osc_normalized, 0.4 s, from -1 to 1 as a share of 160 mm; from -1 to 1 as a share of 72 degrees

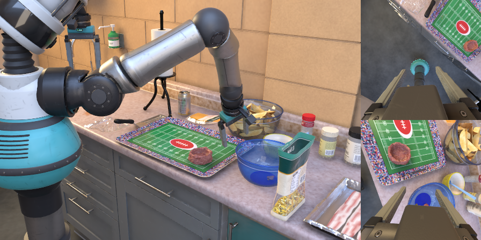R 306 -565 148, 42 -19 -89, 36 -86 35, 80. L 397 -56 375, 0 0 -100, 0 -100 0, 80. Camera -777 -331 650, 93 -4 -37, -4 -100 0

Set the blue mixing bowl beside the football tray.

[-0.218, -0.034, 0.032, 0.014, 0.132, 0.013, -1.00, 0.000, 0.000, 0.000, 0.000, 0.000, 0.000, -1.00]
